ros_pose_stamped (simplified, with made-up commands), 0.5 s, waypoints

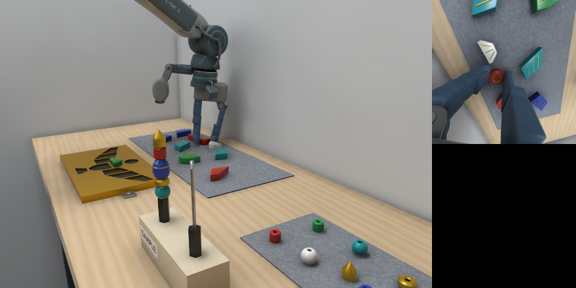R 720 -68 18, -8 8 -99, -69 72 12, 28. Base. Camera 84 -739 269, 69 67 -28, 69 -73 -2
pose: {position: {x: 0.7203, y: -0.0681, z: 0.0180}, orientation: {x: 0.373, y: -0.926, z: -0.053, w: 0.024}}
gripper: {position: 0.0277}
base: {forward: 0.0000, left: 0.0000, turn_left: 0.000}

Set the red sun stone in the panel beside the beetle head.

pose: {position: {x: 0.7176, y: -0.0679, z: 0.0278}, orientation: {x: 0.365, y: -0.929, z: -0.055, w: 0.020}}
gripper: {position: 0.0204}
base: {forward: 0.0000, left: 0.0002, turn_left: 0.000}
